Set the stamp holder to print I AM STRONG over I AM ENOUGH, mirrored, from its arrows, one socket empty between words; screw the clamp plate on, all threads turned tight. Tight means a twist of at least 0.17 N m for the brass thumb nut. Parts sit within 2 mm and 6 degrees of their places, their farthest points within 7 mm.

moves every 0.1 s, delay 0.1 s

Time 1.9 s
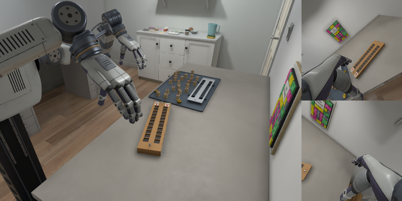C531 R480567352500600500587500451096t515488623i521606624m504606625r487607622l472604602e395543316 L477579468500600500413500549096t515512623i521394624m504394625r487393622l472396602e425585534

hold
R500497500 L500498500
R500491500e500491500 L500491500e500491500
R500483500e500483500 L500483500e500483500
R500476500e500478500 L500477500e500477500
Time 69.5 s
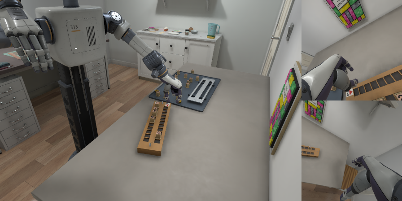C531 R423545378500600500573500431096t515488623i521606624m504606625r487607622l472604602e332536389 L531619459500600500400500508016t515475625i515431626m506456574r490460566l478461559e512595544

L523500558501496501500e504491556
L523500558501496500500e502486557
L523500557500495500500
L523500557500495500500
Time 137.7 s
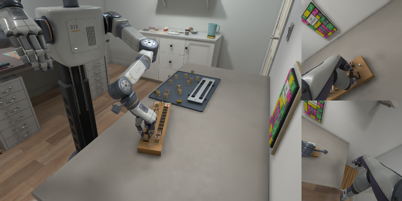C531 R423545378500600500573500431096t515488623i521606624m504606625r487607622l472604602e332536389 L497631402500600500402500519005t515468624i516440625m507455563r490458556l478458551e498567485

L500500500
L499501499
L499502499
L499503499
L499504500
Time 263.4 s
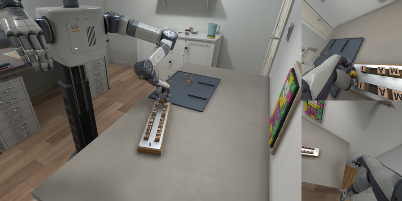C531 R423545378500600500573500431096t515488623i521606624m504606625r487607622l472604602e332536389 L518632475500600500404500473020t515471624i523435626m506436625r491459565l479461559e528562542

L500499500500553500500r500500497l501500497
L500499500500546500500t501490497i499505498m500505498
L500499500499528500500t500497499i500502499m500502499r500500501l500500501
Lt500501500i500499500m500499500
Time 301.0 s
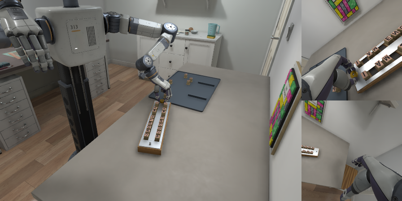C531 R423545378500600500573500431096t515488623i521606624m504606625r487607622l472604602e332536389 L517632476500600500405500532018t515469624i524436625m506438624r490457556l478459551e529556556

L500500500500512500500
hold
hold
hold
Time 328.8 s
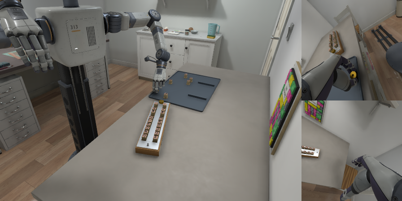C531 R423545378500600500573500431096t515488623i521606624m504606625r487607622l472604602e332536389 L511640521500600500523500597018t515471624i524439626m506437625r490460562l479461556e504545609

hold
Lr500500497l500500498
hold
L500499500i498507498r500499497l500500498
L500493500
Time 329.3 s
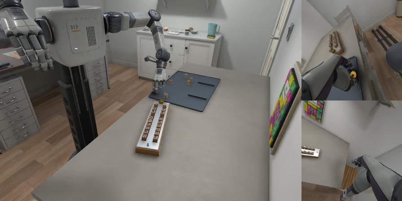C531 R423545378500600500573500431096t515488623i521606624m504606625r487607622l472604602e332536389 L511639521500600500523500597018t515471624i525439625m506437625r490459558l479460553e504545609

L500485500
L500474500r499499499l500499499
Re500500499 L500466500e483500514
L500465500
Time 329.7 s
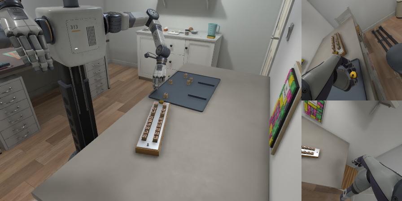C531 R423545378500600500573500431096t515488623i521606624m504606625r487607622l472604602e332536388 L511629521500600500523500597018t515471624i524439626m506437625r490458557l479459552e499544613

L500470500m500506498r500499499l500499499
L500480500
L500489500
L500496500
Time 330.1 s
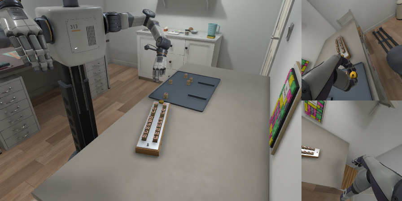C531 R423545378500600500573500431096t515488623i521606624m504606625r487607622l472604602e332536388 L511620521500600500523500597018t515471624i524439626m506437625r490458556l478458551e495544616

hold
hold
hold
B501496500
B504484500
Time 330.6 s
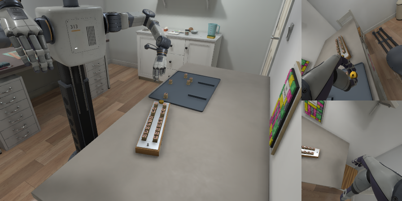C531 R423545378500600500573500431096t515488623i521606624m504606625r487607622l472604602e332536388 L511620520500600500523500597018t515471624i524439626m506437625r490457556l478458551e495544616

B508469500
B510460500
B510461500
B507472500
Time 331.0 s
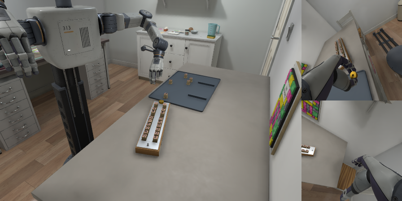C531 R415545363500600500573500431096t515488623i521606624m504606625r487607622l472604602e324536375 L503619506500600500523500597018t515471624i524439626m506437625r490457556l478458551e487544602

hold
hold
hold
hold
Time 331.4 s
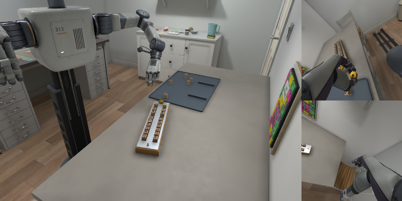C531 R414545363500600500573500431096t515488623i521606624m504606625r487607622l472604602e323536372 L502620505500600500523500597018t515471624i524439626m506437625r490457556l478458551e486544600

hold
L497498495
hold
hold
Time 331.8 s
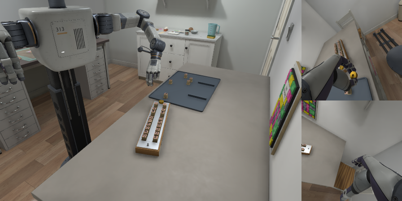C531 R413545361500600500573500431096t515488623i521606624m504606625r487607622l472604602e323536372 L502619504500600500523500597018t515471624i524439626m506437625r490457556l478458551e486544600

hold
hold
L499499497500499500500
L499499487500495500500
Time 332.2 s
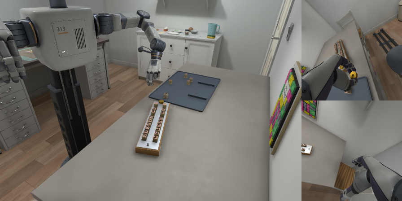C531 R414545362500600500573500431096t515488623i521606624m504606625r487607622l472604602e323536372 L502620504500600500523500597018t515471624i524439626m506437625r490457556l478458551e486544600

L499499477500489500500
L500500467501484500500
L500500460500481500500
L499499457500479500500
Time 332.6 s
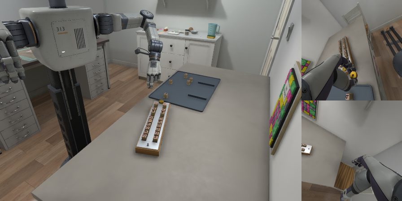C531 R414545362500600500573500431096t515488623i521606624m504606625r487607622l472604602e323536372 L502620491500600501502499600018t515471624i524439626m506437625r490457556l478458551e496544592

L498499456500479500500i498508498r500499500
L499499456500479499500
L499500451500476499500e534513449
L499500443499472500500e534520435
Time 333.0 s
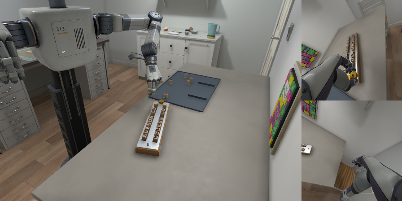C531 R414545362500600500573500431096t515488623i521606624m504606625r487607622l472604602e323536372 L501619472500600501471499596018t515471624i524439626m506437625r490457556l478458551e510547573

L499500438499469500500e530524422
L499499435499469499500e523522414
L498499435499469500500e513519410
L498499437500469500500e503516411
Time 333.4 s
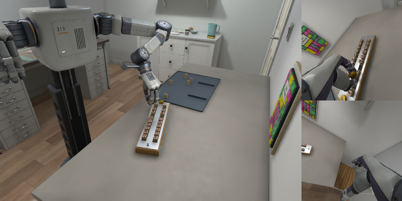C531 R414545362500600500573500431096t515488623i521606624m504606625r487607622l472604602e323536372 L500620445499600500432500574018t515471624i524439626m506437625r490457556l478458551e520556538

L499499436500469500500e493514411
L499500437500469499500e483512413
L498500437500469499500e476506418
L498500436500469500500e467503420
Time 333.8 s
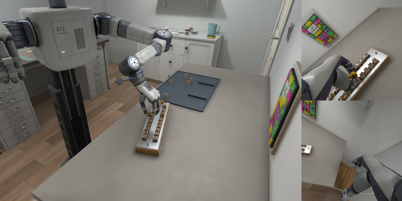C531 R414545362500600500573500431096t515488623i521606624m504606625r487607622l472604602e323536372 L500619417500600500407500536018t515471624i524439626m506437625r490457556l478458551e514561501

L499502440500472500500e462503430
L498507445500474500500e456506437
L498513458500480499500
L499518475500487499500
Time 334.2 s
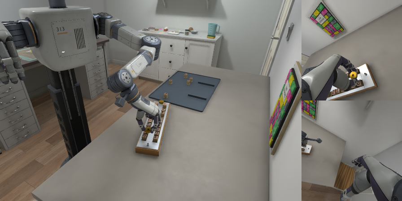C531 R414545362500600500573500431096t515488623i521606624m504606625r487607622l472604602e323536372 L499622394500600500400500499018t515471624i524439626m506437625r490457556l478458551e496563474

L501519488500494500500
L502514496499498500500
L501507499
Lt500487497i498509497
